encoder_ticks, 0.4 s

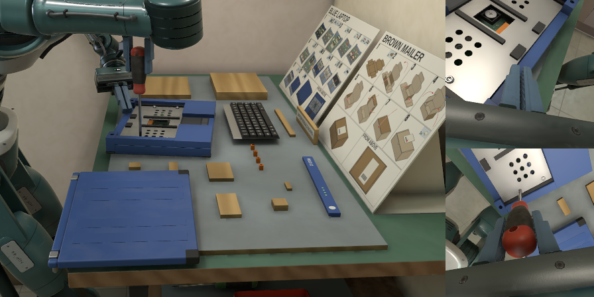R joints 90 33 -76 131 -81 100 -140, 294 -89 202, 0 1 -100, 86 -51 0, 33. L joints 63 74 -106 133 -84 15 -49, 283 107 49, 14 -82 -56, -99 -16 -1, 3. Torso joints 415. Base. Camera 151 -1304 506, 25 90 -37, 97 -25 3
3068,2429,1181,3542,1123,3186,450,33,2765,2889,837,3562,1089,2217,1492,3,415,0,0,2048

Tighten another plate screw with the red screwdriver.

3104,2436,1146,3542,1133,3157,1038,18,2769,2888,835,3559,1078,2227,1509,7,412,0,0,2048
